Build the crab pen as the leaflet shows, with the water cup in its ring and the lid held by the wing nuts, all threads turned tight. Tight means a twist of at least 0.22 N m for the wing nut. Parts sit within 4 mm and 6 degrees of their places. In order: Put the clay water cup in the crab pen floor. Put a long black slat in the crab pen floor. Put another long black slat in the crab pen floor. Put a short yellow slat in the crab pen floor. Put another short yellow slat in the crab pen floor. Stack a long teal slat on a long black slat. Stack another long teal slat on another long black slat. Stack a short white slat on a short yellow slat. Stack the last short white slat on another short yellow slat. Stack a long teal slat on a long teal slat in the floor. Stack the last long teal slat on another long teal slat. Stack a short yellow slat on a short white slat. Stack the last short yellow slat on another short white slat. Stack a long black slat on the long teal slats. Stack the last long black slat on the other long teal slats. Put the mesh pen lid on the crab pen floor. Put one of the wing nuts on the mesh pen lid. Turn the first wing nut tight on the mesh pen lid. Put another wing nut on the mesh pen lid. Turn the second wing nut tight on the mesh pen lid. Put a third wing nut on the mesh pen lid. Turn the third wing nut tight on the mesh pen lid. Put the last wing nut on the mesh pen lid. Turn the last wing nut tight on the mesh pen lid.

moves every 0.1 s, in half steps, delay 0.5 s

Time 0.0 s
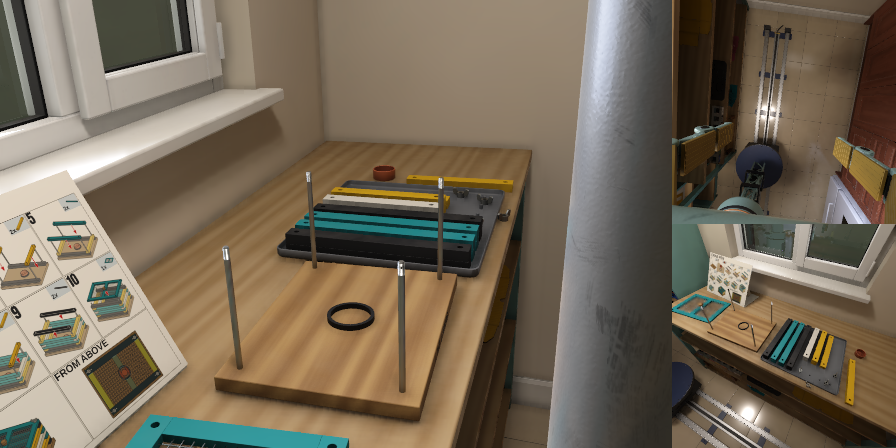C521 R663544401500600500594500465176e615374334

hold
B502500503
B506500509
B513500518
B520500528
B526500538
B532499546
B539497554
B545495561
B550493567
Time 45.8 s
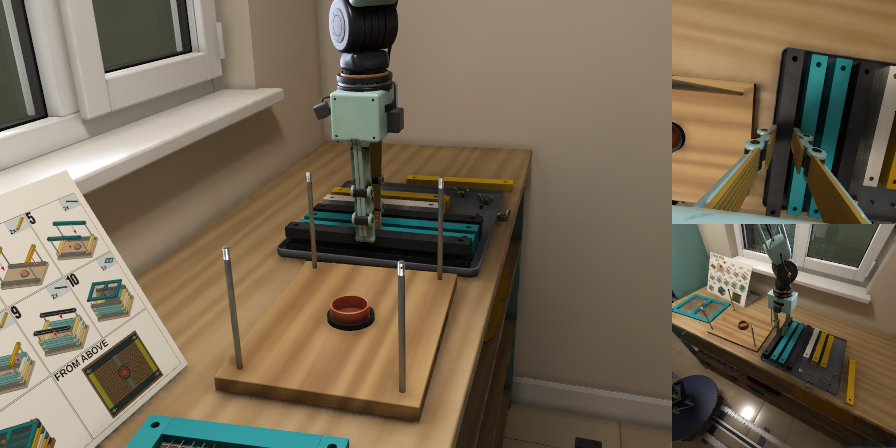C521 R509603513500600501534499594029e533419457

R509394461497504499500
R510404459497510499500
R512434455496520500500
R510464451495530498500
R511488453496536497500
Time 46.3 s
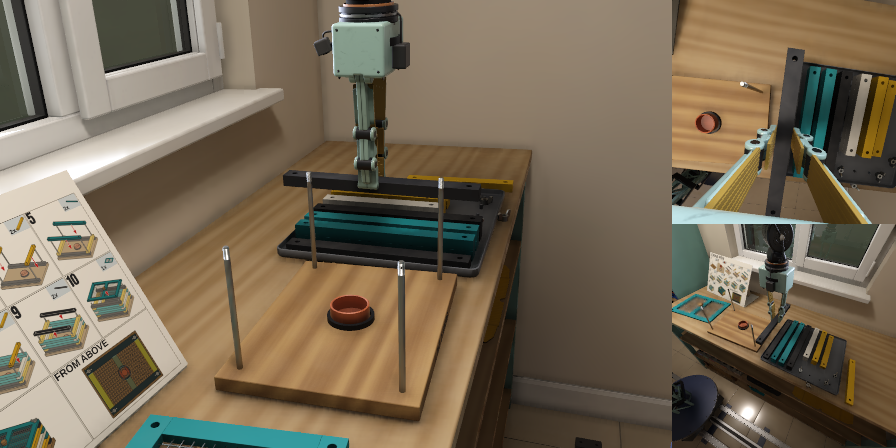C521 R511575506499600502534498594029e540399441

R510496451497538499500
R511500453498538501500
R511500453497538499500
R511498453497540499500
R512500451497540499500
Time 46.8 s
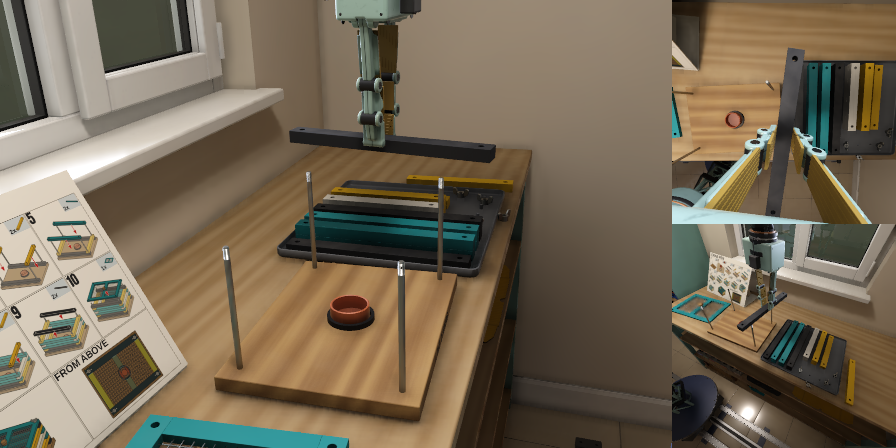C521 R514557493500600501553499585029e546383423

R513500452497538499500
R511500453497538499500
R511498453497538499500
R511500453498538501500
R513498452498538501500
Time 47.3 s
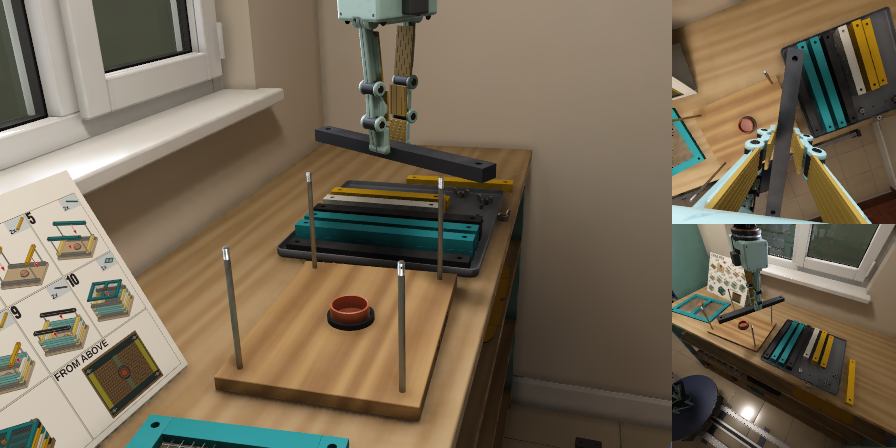C521 R517557480500600501580499560029e548378416

R512498451497540499500
R510500451497540499500
R511500453499538498500
R513498452497538499500
R511500453497538499500
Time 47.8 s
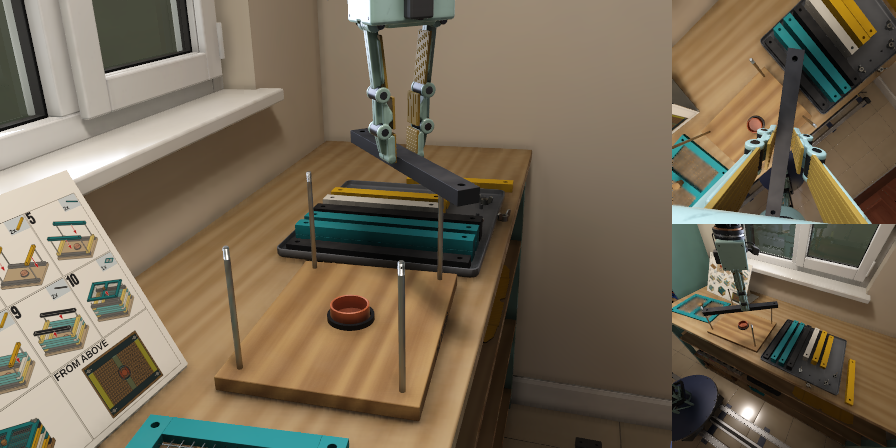C521 R520557469500600501595500532029e549375411

R511502460497534499500
R509500466498528501500
R507504471498524501500
R507514474497520499500
R503524485497512499500
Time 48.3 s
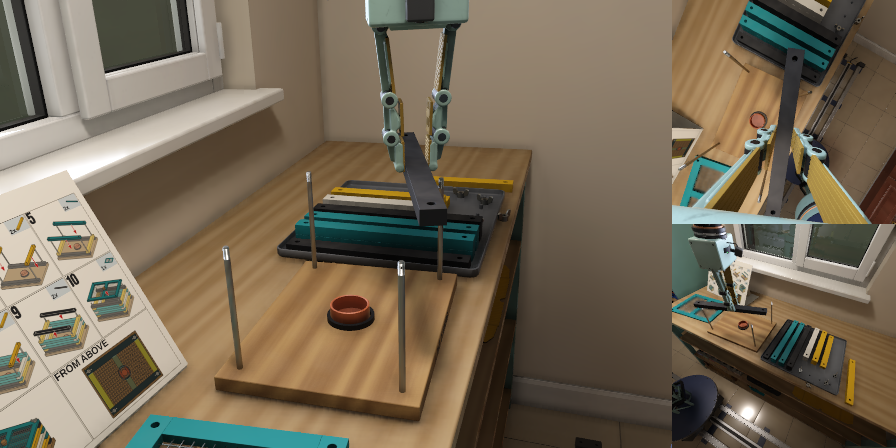C521 R523557456500600501600500496029e551371404

R502530492499506498500
R501524497500502500500
R498514501
R500504500
R500502500
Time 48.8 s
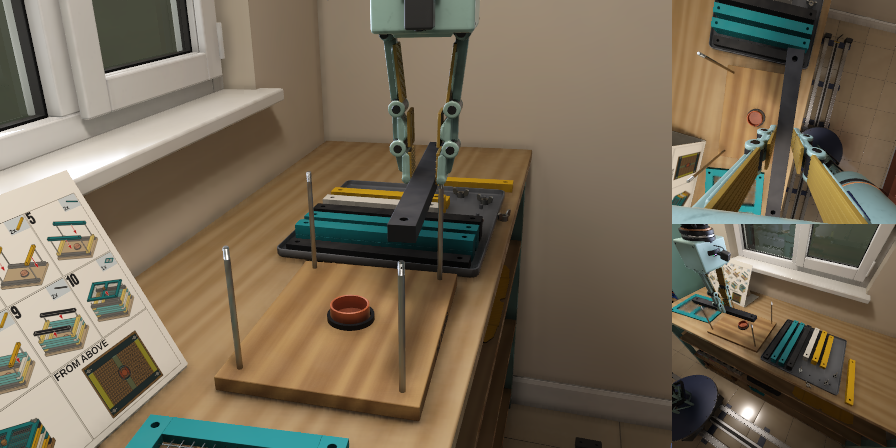C521 R525560448500600500596500472029e550370402

hold
hold
hold
hold
hold
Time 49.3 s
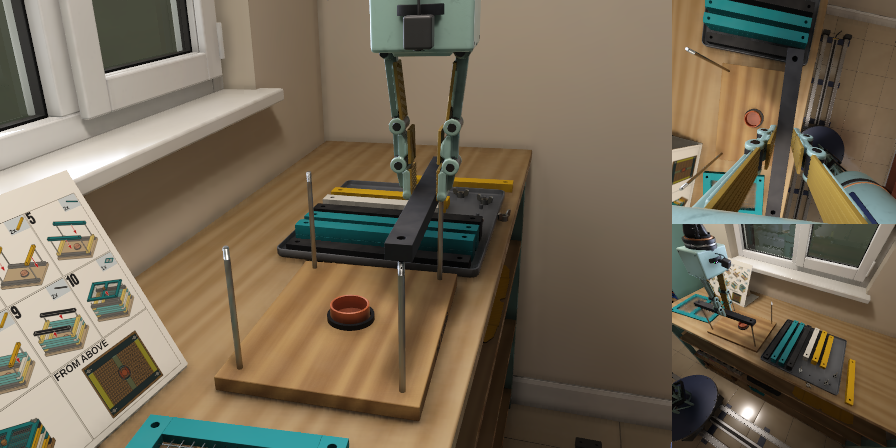C521 R525564448500600500596500471029e549372405

R500502500
R502506499
R502510499
R500512500
R499512498
R497510499501500497500
R496510497502500495500
R496510497503500494500
R497512499
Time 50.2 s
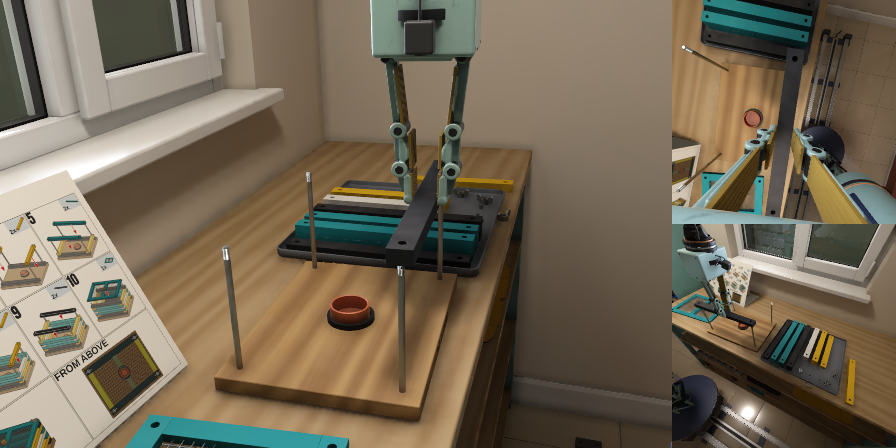C521 R526566448500600500596500471029e548373406

R500510500
R502508499
R502508499
R500508500498500501500
R501508502497500504500
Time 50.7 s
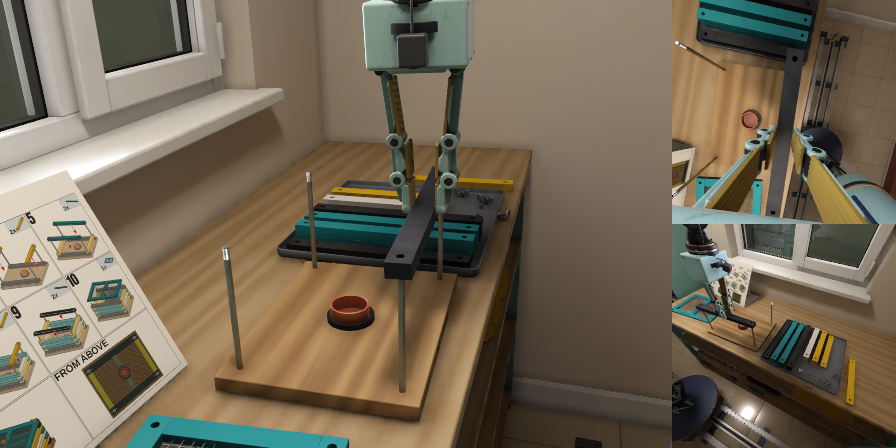C521 R525569447504600502596497471029e544375408

R503506501497500506500
R504504500499500507500
hold
hold
hold
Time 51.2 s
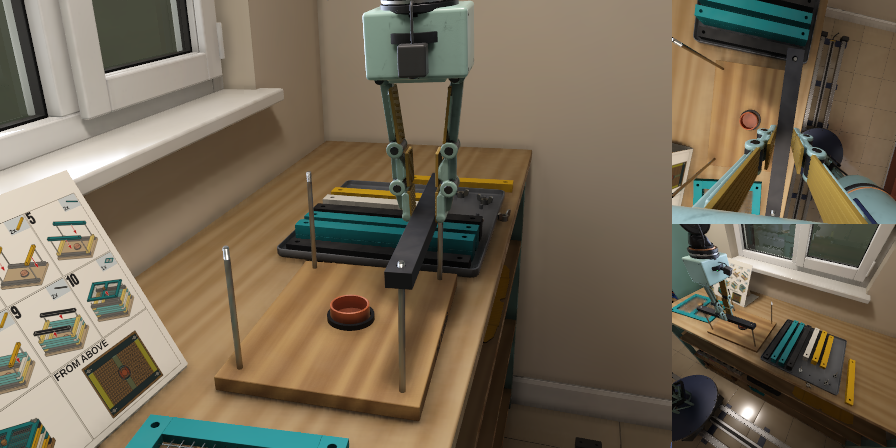C521 R525571447503600501596497471029e543376410

R500514500
R500534500
R501564502
R501586502
R500604500
